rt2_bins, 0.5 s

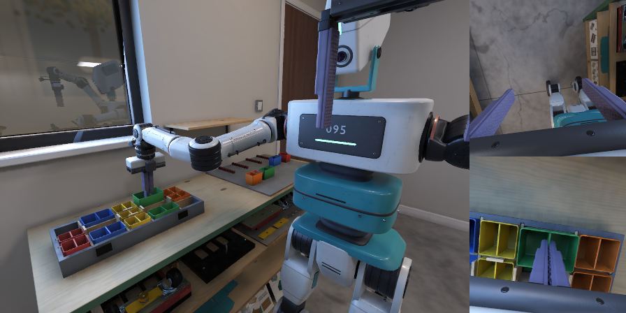R 396 -601 77, 1 -14 -99, -100 -1 0, 2. L 414 150 413, 0 0 -100, 0 -100 0, 128. Base. Camera 710 204 443, -68 -68 -26, -71 71 -2

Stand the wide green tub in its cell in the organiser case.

0 128 128 110 128 128 128 255 128 128 128 128 128 128 0 128 128 128
